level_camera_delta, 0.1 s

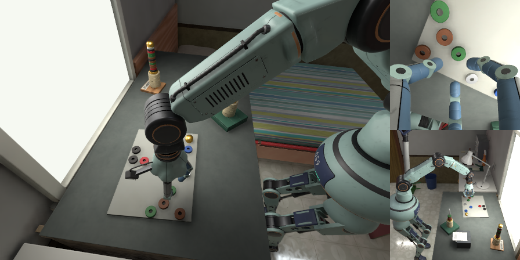R -42 489 241, 1 100 0, 5 0 100, 41, tips 0 -29 146, 24 14 146, -25 14 147. Base. Camera 573, 4 74 67, 100 -5 0

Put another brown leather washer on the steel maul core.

R479521474500501501501t500499500i500500500m500500500 B500500500
